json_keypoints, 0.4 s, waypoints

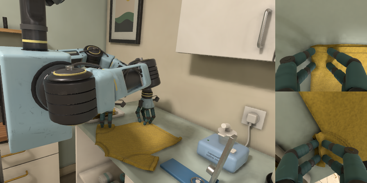R 368 142 894, 0 0 -100, -56 -83 0, 3, tips 19 -11 128, 19 8 127, -19 9 128, -19 -9 127. L 572 82 896, 1 -1 -100, 0 -100 1, 24, tips 19 20 131, 19 -20 131, -19 -20 131, -19 19 131. Base. Camera -47 -575 1288, 62 74 -25, 78 -63 8
{"right": {"points": [367.2, 142.3, 1013.9, 374.3, 151.6, 894.0, 361.3, 132.3, 893.9], "thumb": [18.8, -11.0, 128.5], "index": [18.6, 8.5, 127.2], "middle": [-18.6, 8.9, 127.6], "ring": [-18.6, -8.6, 127.4]}, "left": {"points": [570.9, 82.6, 1016.0, 571.8, 59.8, 896.2, 571.6, 103.6, 895.8], "thumb": [18.6, 20.0, 131.0], "index": [18.6, -20.0, 131.1], "middle": [-18.6, -20.0, 130.9], "ring": [-18.6, 19.4, 131.0]}, "base": [0.0, 0.0, 0.000]}

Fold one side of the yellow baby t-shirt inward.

{"right": {"points": [367.1, 141.0, 1012.1, 376.9, 154.6, 892.1, 358.2, 126.8, 892.1], "thumb": [18.8, -15.2, 131.0], "index": [18.6, 15.8, 130.9], "middle": [-18.6, 15.9, 130.8], "ring": [-18.6, -15.5, 130.6]}, "left": {"points": [570.9, 81.7, 1013.3, 571.6, 66.5, 893.3, 571.5, 96.0, 893.2], "thumb": [18.7, 13.1, 129.0], "index": [18.6, -8.9, 127.6], "middle": [-18.6, -9.3, 127.9], "ring": [-18.6, 8.6, 127.6]}}
